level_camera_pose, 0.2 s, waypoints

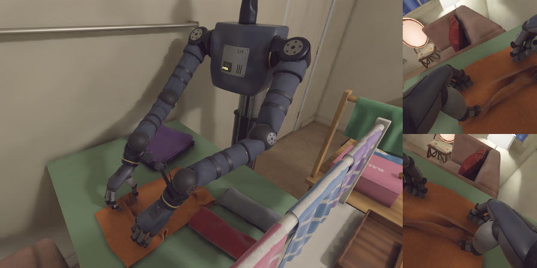R -251 609 508, 16 97 -18, -74 0 -68, 45, tips 15 17 124, 21 77 125, 4 77 126, -13 78 122, -27 79 110. L -152 609 407, -17 97 18, 74 0 68, 45, tips 15 -17 124, 21 -77 126, 4 -77 126, -12 -78 122, -28 -80 110. Base. Camera 1441, 1 53 85, 100 -3 0
R437652377516597482426500432045t500500500i500500500m500500500r500500500l500500500 L462652352483597518574500568045t500500500i500500500m500500500r500500500l500500500 B500500500

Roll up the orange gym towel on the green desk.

R437652377516597482426500432051t500497500i500503500m500502500r500502500l500503500 L462652352483597518574500568051t501503500i500497500m500497500r500497500l500497500
